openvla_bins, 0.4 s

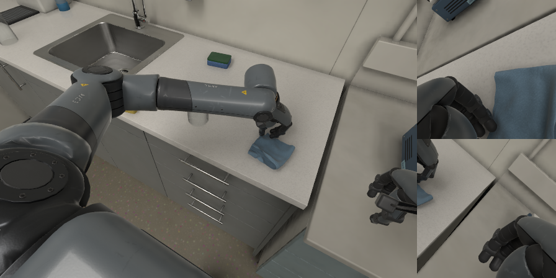R 333 131 426, 0 62 78, 47 -69 55, 36, tips 17 20 123, 26 73 125, 6 73 124, -13 41 67. L 193 -20 697, -18 49 86, -98 -5 -18, 18, tips 16 -28 124, 25 -61 125, 6 -65 124, -13 -40 67. Camera 556, 0 -62 -79

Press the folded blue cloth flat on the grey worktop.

128 128 128 128 128 128 99 128 128 128 128 128 128 128 128 128 128 128 128 127 128 129 125 145 113 57 128 128 128 129 127 127 128 128 128 128 128 128
